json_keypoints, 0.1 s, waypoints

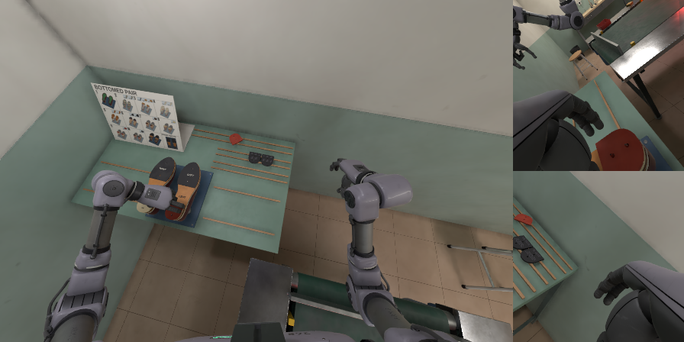R 430 -310 1057, 0 0 -100, 100 0 0, 71, tips 15 4 125, 24 89 125, 5 89 125, -11 40 66, -27 38 59. L 368 333 972, 2 -1 -100, 23 97 0, 63, tips 15 -7 124, 24 -85 125, 5 -86 125, -11 -40 66, -27 -38 59. Base. Camera 218 -2 1652, 39 -2 -92, -4 -100 0
{"right": {"points": [430.0, -310.3, 1176.7, 384.8, -309.8, 1056.7, 475.3, -309.9, 1056.8], "thumb": [14.8, 3.9, 124.7], "index": [24.4, 89.5, 125.5], "middle": [5.0, 89.4, 125.1], "ring": [-11.3, 40.2, 65.9], "little": [-27.1, 37.6, 59.2]}, "left": {"points": [366.5, 334.0, 1092.0, 378.1, 373.9, 972.0, 358.7, 292.9, 972.1], "thumb": [15.0, -7.4, 124.2], "index": [24.0, -85.5, 125.4], "middle": [5.0, -85.9, 125.5], "ring": [-11.3, -39.5, 65.8], "little": [-27.1, -37.8, 59.2]}, "base": [0.0, 0.0, 0.000]}

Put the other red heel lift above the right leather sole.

{"right": {"points": [430.9, -309.7, 1176.7, 385.2, -310.2, 1056.8, 475.6, -309.7, 1056.5], "thumb": [14.7, 3.4, 124.7], "index": [24.5, 90.2, 125.2], "middle": [5.0, 89.6, 125.2], "ring": [-11.4, 40.0, 65.8], "little": [-27.0, 37.6, 58.2]}, "left": {"points": [366.6, 333.7, 1092.6, 378.1, 373.7, 972.5, 358.5, 292.1, 972.8], "thumb": [15.1, -7.4, 124.2], "index": [24.5, -85.6, 125.4], "middle": [5.0, -86.0, 125.5], "ring": [-11.6, -39.5, 65.9], "little": [-27.4, -37.7, 59.3]}, "base": [0.0, -0.5, 0.001]}
